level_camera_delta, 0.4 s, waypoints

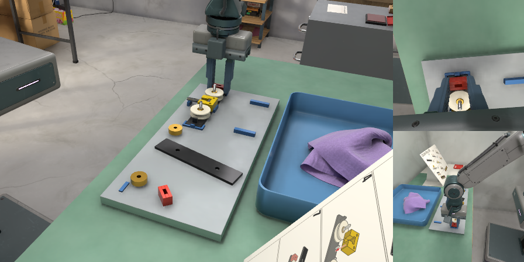R 61 355 728, 0 100 0, 93 0 -36, 25. Camera 394, 2 55 84, 100 -3 0

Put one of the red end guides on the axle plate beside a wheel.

R500502500500500500489
